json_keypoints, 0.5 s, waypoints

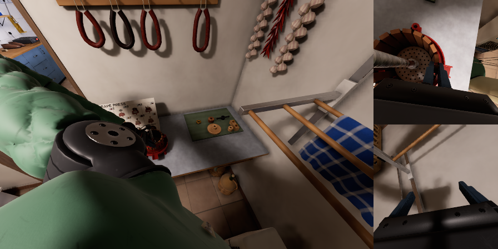R 332 -595 1638, 59 -32 -74, 67 71 23, 110. L 281 557 929, 44 -25 -86, -49 -87 1, 11. Base. Head 46 46. Camera 106 60 1619, 49 50 -72, 72 -70 0
{"right": {"points": [261.8, -557.1, 1727.5, 288.9, -641.4, 1623.6, 376.1, -549.6, 1653.2]}, "left": {"points": [228.7, 587.8, 1032.2, 273.8, 544.0, 928.8, 288.8, 570.7, 928.6]}, "base": [0.0, 0.0, 0.000], "head": [0.798, 0.800]}

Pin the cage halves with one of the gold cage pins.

{"right": {"points": [262.3, -556.6, 1727.4, 289.4, -640.9, 1623.6, 376.5, -549.1, 1653.2]}, "left": {"points": [228.7, 588.5, 1031.2, 269.7, 537.2, 928.0, 293.1, 578.7, 927.6]}}
